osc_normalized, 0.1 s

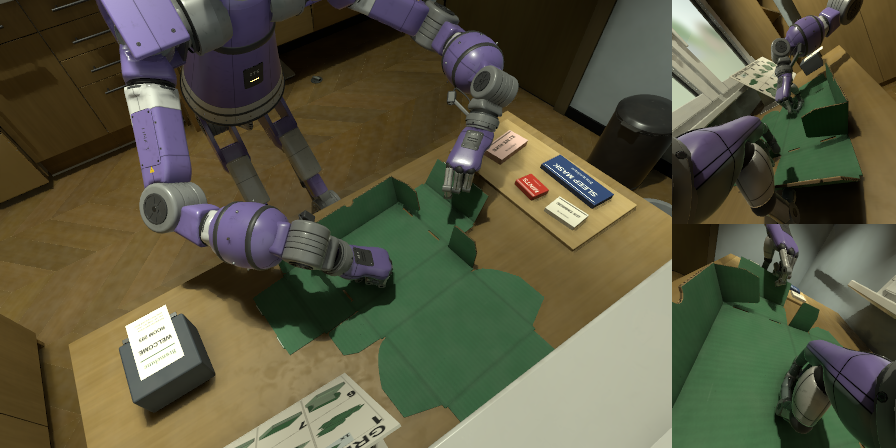R 550 -56 -3, -3 4 -100, 47 88 2, 0, tips 18 42 105, 20 52 106, 6 45 63, -10 43 56. L 519 199 58, 14 -17 -98, -40 89 -21, 34, tips 15 -13 110, 15 -80 110, 6 -43 74, -10 -41 66. Base. Camera 874 -296 722, -53 29 -79, 58 81 -9

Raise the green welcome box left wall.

[0.000, 0.000, 0.000, 0.000, 0.000, 0.000, 1.00, 0.000, 0.000, 0.000, 0.000, 0.000, 0.000, 0.000, 0.000, 0.000, 0.000, 0.000, 0.000, -0.008, -0.067, 0.055, 0.064, 0.022, -0.029, 0.32, 0.000, 0.000, 0.000, 0.000, 0.000, 0.000, 0.000, 0.000, 0.000, 0.000, 0.000, 0.000, 0.000, 0.000, 0.000]
